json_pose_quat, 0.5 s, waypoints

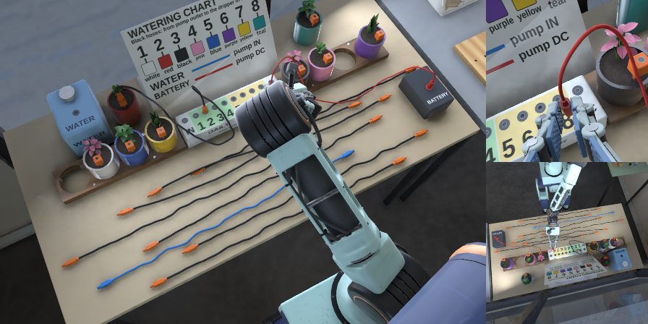R 632 -117 125, 69 -15 -70, -20 -98 0, 13. Base. Camera 47 268 1200, 36 -18 -92, -45 -89 -1
{"arm": {"position": [0.632, -0.117, 0.125], "rotation": [0.040, 0.918, -0.094, 0.382], "gripper": 0.013}, "base": [0.000, 0.000, 0.000]}

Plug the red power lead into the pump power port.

{"arm": {"position": [0.670, -0.142, 0.109], "rotation": [0.045, 0.919, -0.093, 0.381], "gripper": 0.000}}
